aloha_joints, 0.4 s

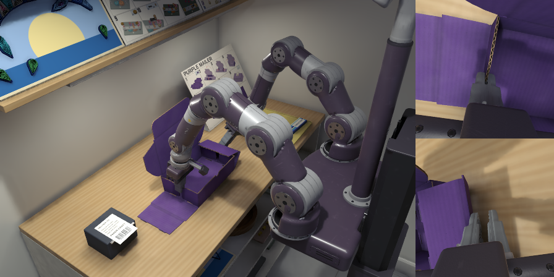R joints 12 37 22 101 93 31 -93, 520 -173 63, 41 44 -80, 1 -88 -48, 14. L joints -7 36 21 92 4 22 3, 509 130 59, 15 -4 -99, 0 -100 4, 2. Torso joints 724. Base. Camera -179 894 962, 49 -67 -56, -82 -57 -3
[-0.117, 0.630, 0.365, 1.598, 0.069, 0.393, 0.060, 0.02, 0.216, 0.653, 0.378, 1.765, 1.616, 0.541, -1.631, 0.15, 0.724, 0.000, 0.000, 0.000]

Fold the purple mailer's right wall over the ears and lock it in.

[-0.148, 0.639, 0.362, 1.593, -0.060, 0.393, 0.203, 0.00, 0.116, 0.604, 0.400, 1.784, 1.694, 0.511, -1.618, 0.15, 0.724, 0.000, 0.000, 0.000]
